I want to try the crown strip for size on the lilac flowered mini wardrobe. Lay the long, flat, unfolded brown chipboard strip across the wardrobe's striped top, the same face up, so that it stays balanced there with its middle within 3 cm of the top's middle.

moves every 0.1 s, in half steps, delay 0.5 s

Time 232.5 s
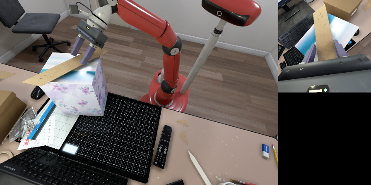C554 R448586349448567447429500570056e549595395

R501500502500500500526
hold
hold
hold
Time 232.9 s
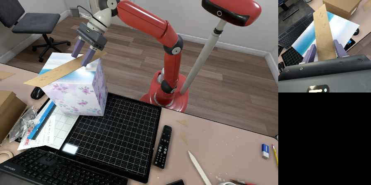C554 R448588349448567447429500570056e550595395

R500498500
R501488502
R506474505
R511460511498500501500
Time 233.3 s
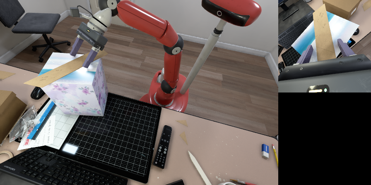C554 R448588349448567447429500570082e550595396

R519454521495500504500
R530452530492500506500
R539452538492500509500
R542456541492500509500
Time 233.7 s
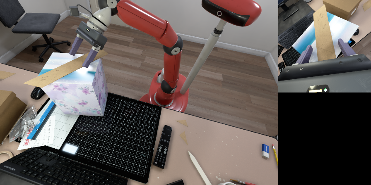C554 R448585349448567447429500570082e549595395

R538462539493500508500
R533470533495500504500
R525478526497500502500
R513488513
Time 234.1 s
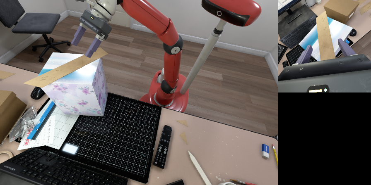C554 R454576355445562444429500570082e552595398

hold
hold
hold
hold
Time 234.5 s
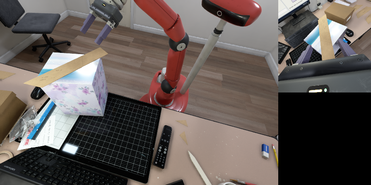C554 R461569362443558442429500570082e558593402

hold
R503498500
hold
hold
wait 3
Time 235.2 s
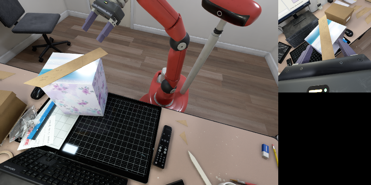C554 R461569362443558442429500570082e559593402

hold
hold
hold
hold
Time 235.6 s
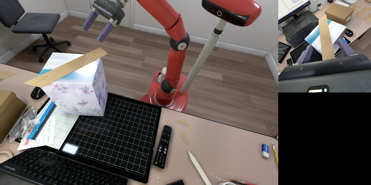C554 R462568363443558442429500570082e559593402

hold
hold
hold
hold
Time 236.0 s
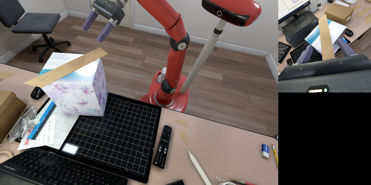C554 R462568363443558442429500570082e559593402

hold
hold
hold
hold
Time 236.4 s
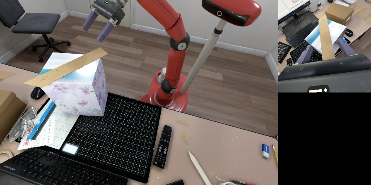C554 R462568363443558442429500570082e559593402

done
